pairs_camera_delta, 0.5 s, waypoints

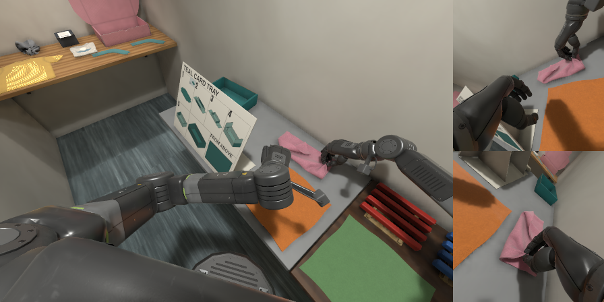R 389 47 709, 1 57 82, -64 -63 44, 0, tips 15 42 123, 17 57 125, 3 55 125, -13 51 122, -27 52 109. L 151 54 575, 3 36 93, -38 87 -32, 40, tips 15 -19 124, 21 -74 125, 4 -75 125, -13 -75 121, -27 -76 109. Base. Head 14 52. Camera 1442, 0 -61 -79

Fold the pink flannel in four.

R: position x=+0 y=+2 z=+4 rotation rx=+0.1 ry=+0.3 rz=+0.0 thumb thumb_x=+5 thumb_y=+28 thumb_z=-15 index index_x=+2 index_y=-20 index_z=-9 middle middle_x=+1 middle_y=-9 middle_z=-4 ring ring_x=+0 ring_y=+1 ring_z=+0 little little_x=+0 little_y=+0 little_z=+0 | L: position x=+0 y=+0 z=+0 grip=-1 thumb thumb_x=+0 thumb_y=+0 thumb_z=+0 index index_x=+0 index_y=+0 index_z=+0 middle middle_x=+0 middle_y=+0 middle_z=+0 ring ring_x=+0 ring_y=+1 ring_z=+0 little little_x=+0 little_y=+0 little_z=+0 | base forward=+0 left=+0 turn_left=+0.0 | head pan=+0.2 tilt=-0.1
